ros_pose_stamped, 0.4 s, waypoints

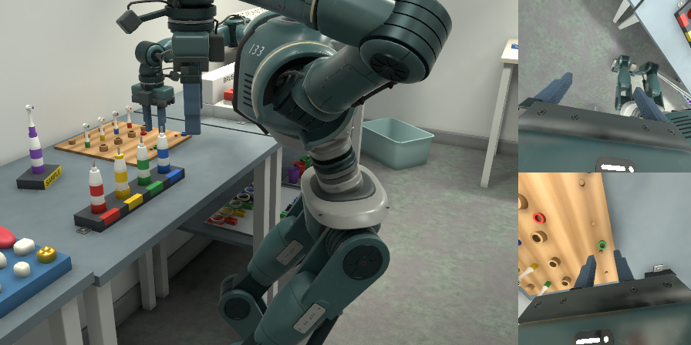R 374 -353 875, -1 0 -100, -87 49 0, 33. L 233 345 1138, 0 0 -100, 0 -100 0, 110. Base. Camera 199 1117 1381, -7 -91 -40, -100 8 1
right_pose: {position: {x: 0.3743, y: -0.3529, z: 0.8748}, orientation: {x: 0.506, y: -0.863, z: -0.002, w: 0.002}}
right_gripper: {position: 0.0330}
left_pose: {position: {x: 0.2333, y: 0.3451, z: 1.1380}, orientation: {x: 1.000, y: 0.000, z: 0.000, w: 0.000}}
left_gripper: {position: 0.1100}
base: {forward: 0.0000, left: 0.0000, turn_left: 0.000}

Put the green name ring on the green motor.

right_pose: {position: {x: 0.3740, y: -0.3596, z: 0.8246}, orientation: {x: 0.496, y: -0.868, z: -0.001, w: 0.001}}
left_pose: {position: {x: 0.2334, y: 0.3452, z: 1.1379}, orientation: {x: 1.000, y: 0.000, z: 0.000, w: 0.000}}
base: {forward: -0.0001, left: -0.0001, turn_left: 0.000}
